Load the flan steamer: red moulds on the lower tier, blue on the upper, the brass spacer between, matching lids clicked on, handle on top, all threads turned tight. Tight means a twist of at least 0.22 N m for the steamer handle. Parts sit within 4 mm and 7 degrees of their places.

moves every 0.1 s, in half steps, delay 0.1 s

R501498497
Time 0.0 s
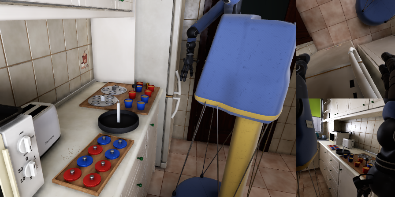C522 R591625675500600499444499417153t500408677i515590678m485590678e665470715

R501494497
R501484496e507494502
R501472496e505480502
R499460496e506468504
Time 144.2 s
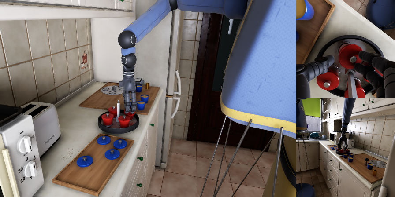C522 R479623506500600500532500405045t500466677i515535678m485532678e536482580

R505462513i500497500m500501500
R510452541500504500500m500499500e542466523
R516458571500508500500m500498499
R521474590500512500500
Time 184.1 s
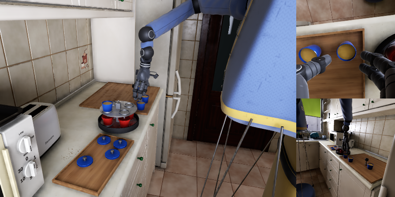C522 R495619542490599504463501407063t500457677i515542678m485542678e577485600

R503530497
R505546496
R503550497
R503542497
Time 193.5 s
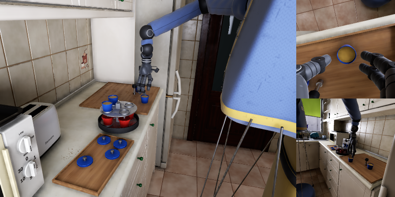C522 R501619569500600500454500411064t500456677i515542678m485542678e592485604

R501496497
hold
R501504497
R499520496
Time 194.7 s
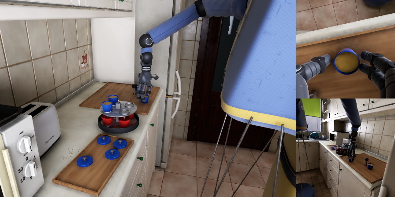C522 R501632569500600500455500411064t500456677i515542678m485542678e588490603

hold
Rt500505500i500495500m500495500
hold
Rt500505500i500495500m500495500
Rt500506500i500495500m500495500
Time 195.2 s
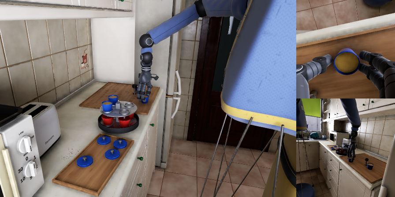C522 R501632569500600500455500411056t500460677i515538678m485538678e588490603

Rt500506500i500495500m500495500
Rt500506500i500495500m500495500
Rt500506500i500495500m500495500
Rt500501500i500495500m500499500
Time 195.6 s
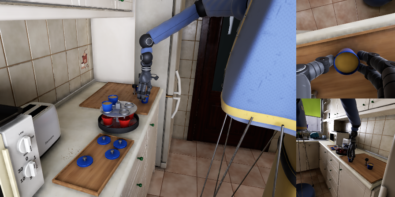C522 R501631569500600500455500411045t500466677i515533679m485534679e588490603

Rt500503499i500498499m500498499
Rt500508498i500495499m500494499
Rt500513497i500492498m500491498
Rt500513496i500491498m500490498
Rt500513496i500490497m500489497
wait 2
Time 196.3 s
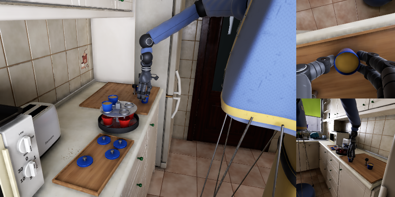C522 R501632569500600500455500411043t500468677i515532678m485533678e588490603

R501480497i500490498
R500460494
R495434480
R490420461500502500500
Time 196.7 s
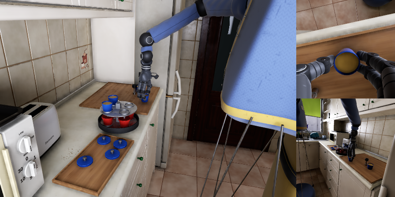C522 R501625568500600500455500411043t500468677i515532678m485533678e589487603

R481424433500506500500e474472492
R473440410499512498500e447474487
R470458396501514497500e430482482
R465466389500512500500e424488478
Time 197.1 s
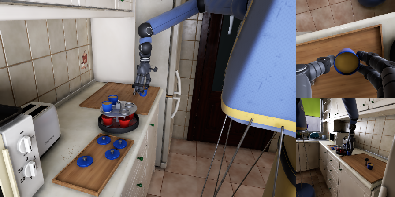C522 R496612551500600500449500414043t500468677i515532678m485533678e580481601

R470476390500510500500e423498474
R470470392498512501500e424494472
R470472392497512499500e421492468
R469470388497512499500e415490462
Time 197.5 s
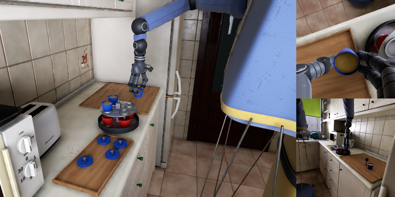C522 R490607529500600500442500419043t500468677i515532678m485533678e563479595

R470472390500510500500
R469470388500510500500
R470474390500510500500e418496453
R468472392498512501500e420490448
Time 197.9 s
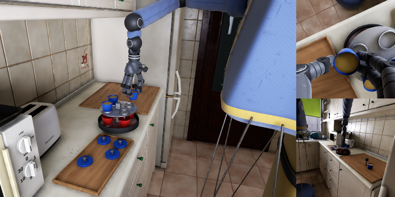C522 R484602509500600500437500423043t500468677i515532678m485533678e544477585

R472472397498512501500e427492449
R474474407498510501500e433490449
R482482430500506500500e449474458
R488486453500504500500e464464464
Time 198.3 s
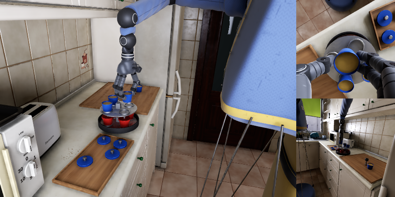C522 R478598489500600500431500428043t500468677i515532678m485533678e529473573

R496490476e486474484
Re499490498
hold
R502498499
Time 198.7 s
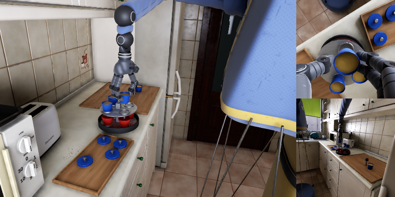C522 R477597485500600500430500429043t500468677i515532678m485533678e526469570

hold
hold
R501510496
R501524497
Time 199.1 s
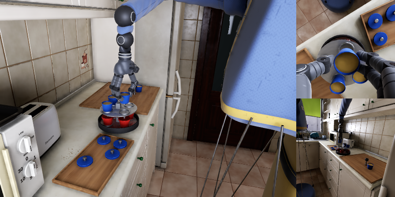C522 R477597485500600500430500429043t500468677i515532678m485533678e526470570

R501542497498500501500
R501550497
R503546497e496532501
R502534495
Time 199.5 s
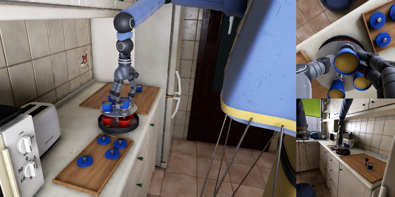C522 R477607485500600499430500429043t500468677i515532678m485533678e525477570

R501522496
R501516497
R501506497
hold
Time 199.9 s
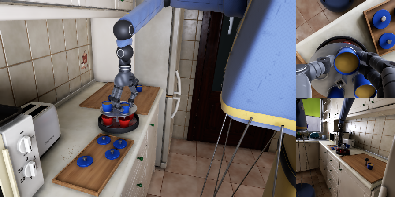C522 R477611485500600499430500429042t500468676i515532678m485533678e524479570

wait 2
Rt500506499i500495499m500495499
Rt500499500i500499500m500499500
Rt500498500i500502500m500501500
Rt500498500i500503500m500503500
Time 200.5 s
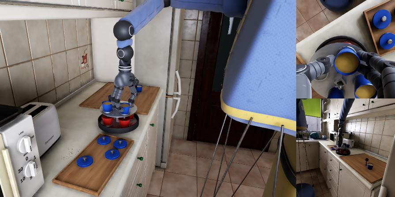C522 R477611485500600499430499429045t500466677i515533678m485534678e524479570

Rt500497500i500504500m500504500
Rt500492500i500508500m500508500
Rt500491500
hold
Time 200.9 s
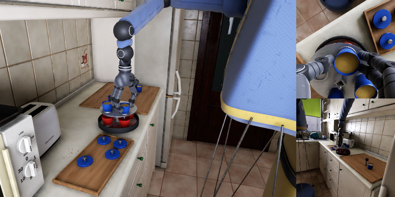C522 R477611485500600499430499429055t500461677i515539678m485539678e524479570

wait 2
Ri500501500
hold
R501488497
R501472497
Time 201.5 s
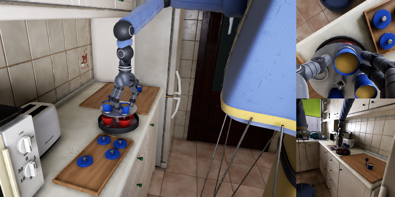C522 R477611485500600499430499429064t500456677i515542678m485542678e524479570

R503452508
R503436527502498499500
R507438555502490499500e550452533
R510462581500476500500
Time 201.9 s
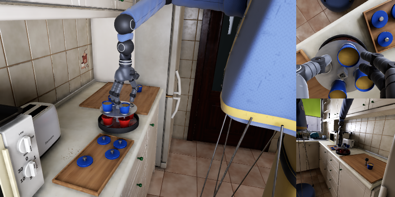C522 R477600491500600500432500427064t500456677i515542678m485542678e531471574

R512490600500468500500
R511506609500468500500e578500553
R510512613502468499500e577498549
R511514611502470499500e572502542
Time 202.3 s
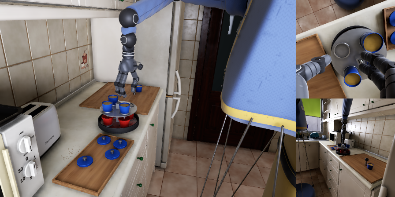C522 R479599510500600499448499414064t500456677i515542678m485542678e547469585

R513514608502470499500e572508541
R513512608503470501500e570508537
R512512612503470501500e566504532
R512512612502470499500
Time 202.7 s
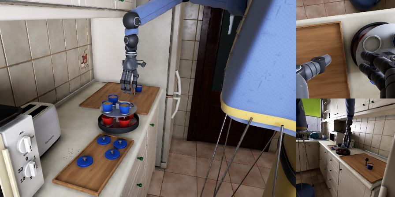C522 R481603534500600499468499405064t500456677i515542678m485542678e561470593

R511512611502470499500
R511514611503470501500e555510523
R513514610503470501500e555524523
R513512610503470501500e555536523
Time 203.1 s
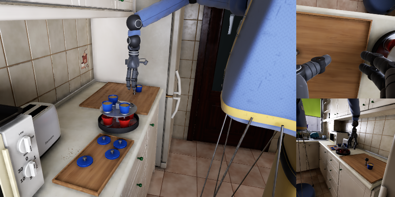C522 R483606558500600499490499401064t500456677i515542678m485542678e573472598

R513514610502470499500e546526518
R512512612502470499500e531512510
R511512611503470501500e529512509
R511510609503470501500e529530511
